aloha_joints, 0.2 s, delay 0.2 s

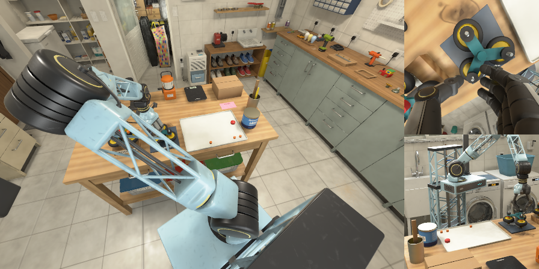R joints -44 45 -54 107 46 53 117, 690 58 1006, 0 0 -100, -86 -51 0, 35, tips 0 -30 176, 30 26 178, 0 29 178, -30 26 177. Torso joints 564. Camera 4 160 1711, 54 -37 -76, -56 -83 0
[-0.775, 0.783, -0.940, 1.874, 0.800, 0.920, 2.047, 0.23, 0.000, -0.030, 0.176, 0.030, 0.026, 0.178, 0.000, 0.029, 0.178, -0.030, 0.026, 0.177, 0.564]

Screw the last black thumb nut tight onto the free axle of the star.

[-0.670, 0.692, -0.772, 1.880, 0.648, 0.839, 1.391, 0.24, 0.000, -0.031, 0.176, 0.030, 0.028, 0.178, 0.000, 0.029, 0.179, -0.030, 0.028, 0.178, 0.563]
